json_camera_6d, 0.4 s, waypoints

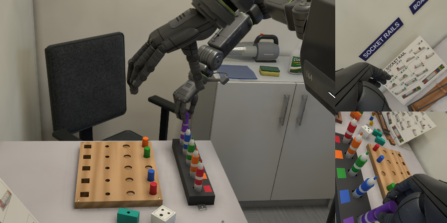R 57 16 1330, -8 88 47, -71 28 -64, 11, tips 17 27 104, 21 52 105, 5 49 105, -9 36 47, -18 35 43. L 0 -42 622, -7 90 43, 99 1 15, 81, tips 13 10 103, 18 -89 104, 3 -90 105, -11 -90 102, -24 -88 86. Base. Camera 720, 7 -90 -43
{"right": {"position": [0.057, 0.016, 1.330], "rotation": [0.699, 0.391, -0.599, -0.711, 0.281, -0.645], "gripper": 0.011, "thumb": [0.017, 0.027, 0.104], "index": [0.021, 0.052, 0.105], "middle": [0.005, 0.049, 0.105], "ring": [-0.009, 0.036, 0.047], "little": [-0.018, 0.035, 0.043]}, "left": {"position": [0.000, -0.042, 0.622], "rotation": [-0.130, -0.440, 0.888, 0.989, 0.007, 0.149], "gripper": 0.081, "thumb": [0.013, 0.010, 0.103], "index": [0.018, -0.089, 0.104], "middle": [0.003, -0.090, 0.105], "ring": [-0.011, -0.090, 0.102], "little": [-0.024, -0.088, 0.086]}, "base": [0.000, 0.000, 0.000]}

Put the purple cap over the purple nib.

{"right": {"position": [0.055, 0.015, 1.330], "rotation": [0.025, 0.475, -0.880, -0.998, -0.044, -0.051], "gripper": 0.000, "thumb": [0.016, 0.041, 0.099], "index": [0.019, 0.046, 0.103], "middle": [0.004, 0.041, 0.102], "ring": [-0.009, 0.036, 0.047], "little": [-0.018, 0.034, 0.043]}, "left": {"position": [-0.001, -0.042, 0.622], "rotation": [-0.130, -0.442, 0.887, 0.989, 0.007, 0.149], "gripper": 0.081, "thumb": [0.013, 0.010, 0.103], "index": [0.018, -0.089, 0.104], "middle": [0.003, -0.090, 0.105], "ring": [-0.011, -0.090, 0.102], "little": [-0.024, -0.088, 0.086]}, "base": [0.000, 0.000, 0.000]}
